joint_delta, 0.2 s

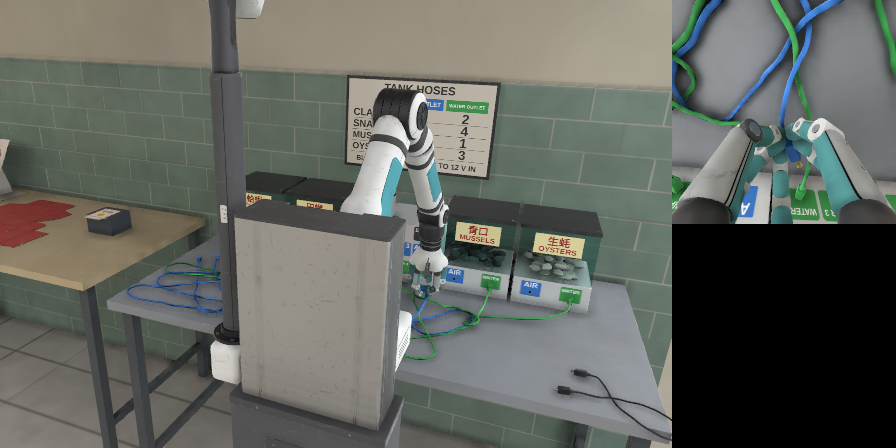R joints 8 28 114 3 32 -55, 560 -64 52, 10 2 -99, 72 69 8, 12, tips 0 -10 145, 13 -2 145, 13 12 143, -11 8 146, -6 -2 142. Torso joints 619. Base. Camera -824 -307 751, 88 34 -34, 37 -93 2

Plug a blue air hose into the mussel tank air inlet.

R545529465519474600488t500513492i480505486m489491492r517485485l513504491
